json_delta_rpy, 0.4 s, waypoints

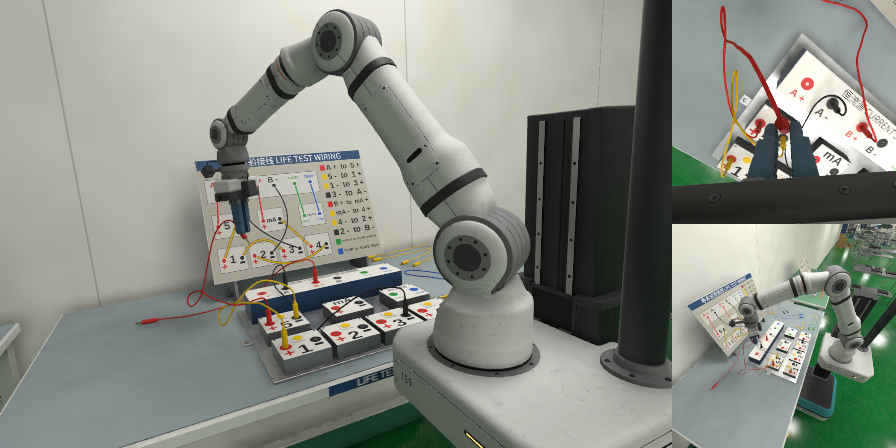R 323 -507 248, -3 3 -100, -73 -69 0, 11. Base. Camera 478 441 421, -38 -91 -19, -91 40 -7

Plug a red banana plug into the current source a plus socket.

{"arm": {"position": {"x": -9.0, "y": 0.3, "z": -7.2}, "rotation": {"roll": -8.6, "pitch": -7.4, "yaw": -22.4}, "grip": 0.00}, "base": {"forward": 0.0, "left": 0.1, "turn_left": 0.0}}
